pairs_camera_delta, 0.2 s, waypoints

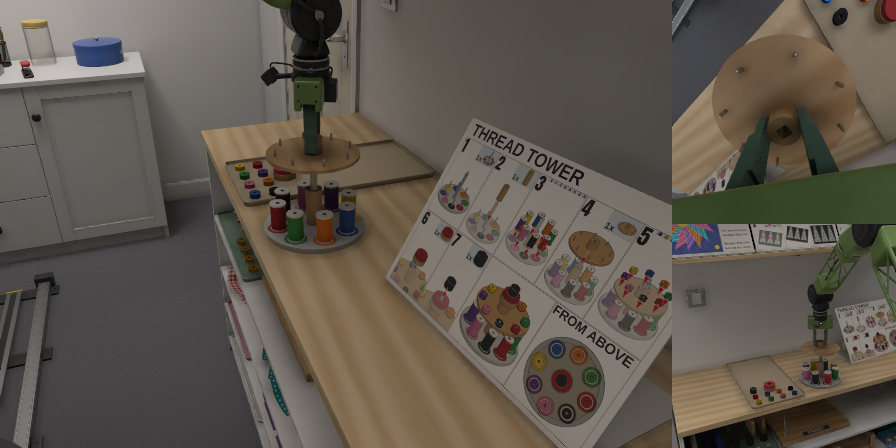R -43 -140 1045, 0 88 48, 9 -48 87, 35. Base. Camera 1369, 0 -88 -48

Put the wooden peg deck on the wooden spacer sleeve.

position x=+0 y=+9 z=+4 grip=-9 | base forward=+0 left=+0 turn_left=+0.0
